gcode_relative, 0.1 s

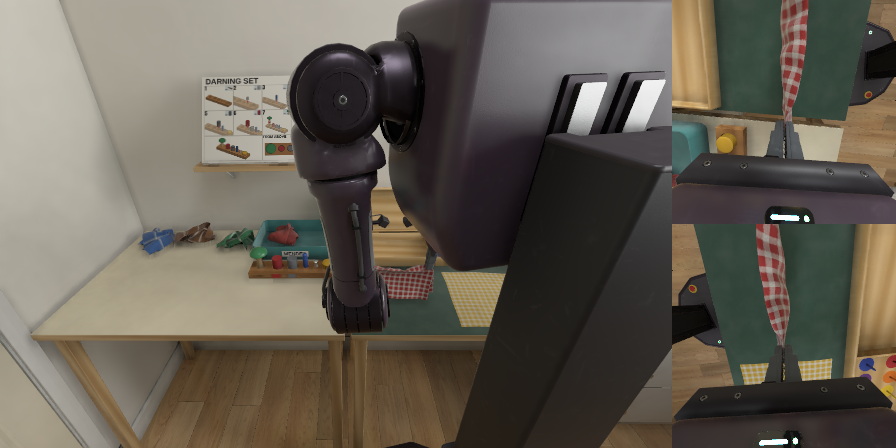R 389 -110 935, 9 5 -99, 98 -20 8, 2. L 432 99 934, 7 -12 -99, -97 23 -9, 2. Base. Camera -291 289 1482, 86 -16 -48, -19 -98 -2

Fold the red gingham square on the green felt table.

T1 G91 G1 X13.1 Y0.6 Z4.1 A-0.6 B-0.7 C3.2 S0.0
T2 G91 G1 X0.1 Y2.6 Z4.1 A-0.8 B-0.5 C3.3 S1.2
